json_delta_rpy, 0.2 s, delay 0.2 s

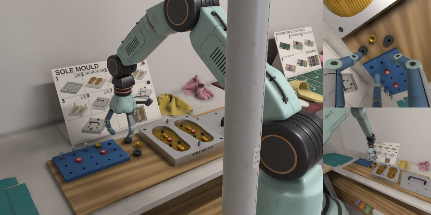R 548 76 93, 0 -1 -100, -50 87 -1, 65, tips 0 -48 147, 31 18 147, -33 19 147. Base. Camera -297 527 657, 73 -53 -44, -58 -82 3

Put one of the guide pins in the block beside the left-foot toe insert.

{"arm": {"position": {"x": 11.7, "y": 29.4, "z": -0.4}, "rotation": {"roll": 0.2, "pitch": 0.0, "yaw": 0.0}, "grip": 0.21, "thumb": {"thumb_x": 0.0, "thumb_y": 7.7, "thumb_z": 0.1}, "index": {"index_x": -2.7, "index_y": -1.8, "index_z": 0.0}, "middle": {"middle_x": 3.3, "middle_y": -2.3, "middle_z": 0.0}}}
